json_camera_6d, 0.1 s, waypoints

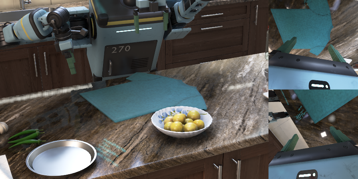R -252 -99 1746, 20 87 45, 16 43 -89, 110. L 70 -246 1727, 3 93 37, 96 -14 26, 110. Base. Camera 1536, -3 -93 -37
{"right": {"position": [-0.252, -0.099, 1.746], "rotation": [0.966, -0.252, 0.049, 0.156, 0.426, -0.891], "gripper": 0.110}, "left": {"position": [0.070, -0.246, 1.727], "rotation": [-0.291, -0.345, 0.892, 0.956, -0.138, 0.258], "gripper": 0.110}, "base": [0.000, 0.000, 0.000]}

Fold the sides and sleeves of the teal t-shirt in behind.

{"right": {"position": [-0.223, -0.098, 1.741], "rotation": [0.912, -0.234, 0.337, 0.401, 0.335, -0.853], "gripper": 0.110}, "left": {"position": [0.069, -0.246, 1.727], "rotation": [-0.291, -0.346, 0.892, 0.956, -0.138, 0.258], "gripper": 0.110}, "base": [0.000, 0.000, 0.000]}
